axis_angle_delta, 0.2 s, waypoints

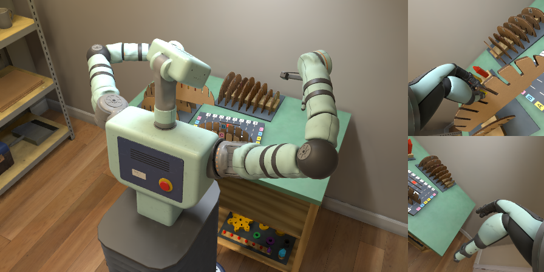R 336 -353 473, 0 0 -100, 100 0 0, 81, tips 13 -10 103, 18 89 104, 3 90 105. L 561 219 248, -3 1 -100, -99 -11 3, 1, tips 13 -34 104, 18 -47 104, 2 -48 105. Base. Camera -682 -498 1190, 66 34 -67, 45 -89 0

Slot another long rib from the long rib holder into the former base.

right position: -0.1 0.0 0.0; rotation: 0.77 -0.64 0.05 0.2
left position: -0.4 -5.8 0.0; rotation: -0.13 0.93 0.34 2.9; gripper: 0.0; thumb: 0.2 -1.6 -0.7; index: -0.1 0.9 -0.4; middle: 0.1 0.4 -0.2
base: 0.0 -0.1 0.0
